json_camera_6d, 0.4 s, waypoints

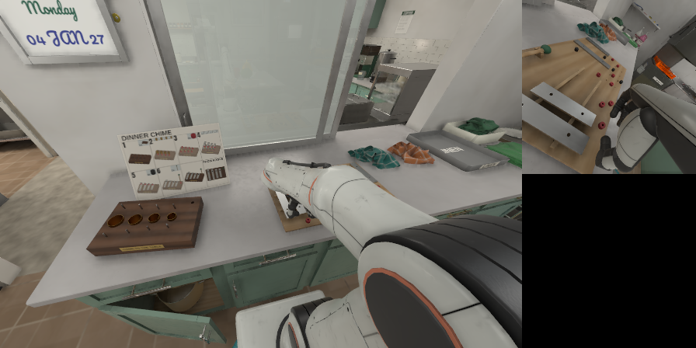R 178 165 710, 2 78 63, 97 -17 19, 28, tips 23 32 155, 24 101 156, 9 61 105, -14 57 94, -30 55 85. Base. Camera 1563, 0 -77 -64
{"arm": {"position": [0.178, 0.165, 0.710], "rotation": [-0.253, -0.604, 0.756, 0.967, -0.170, 0.188], "gripper": 0.028, "thumb": [0.023, 0.032, 0.155], "index": [0.024, 0.101, 0.156], "middle": [0.009, 0.061, 0.105], "ring": [-0.014, 0.057, 0.094], "little": [-0.030, 0.055, 0.085]}, "base": [0.000, 0.000, 0.000]}

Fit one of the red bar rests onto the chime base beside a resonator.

{"arm": {"position": [0.206, 0.188, 0.730], "rotation": [-0.244, -0.604, 0.759, 0.969, -0.177, 0.171], "gripper": 0.028, "thumb": [0.023, 0.032, 0.155], "index": [0.024, 0.101, 0.156], "middle": [0.009, 0.062, 0.105], "ring": [-0.014, 0.057, 0.094], "little": [-0.031, 0.056, 0.084]}, "base": [0.000, 0.000, 0.000]}
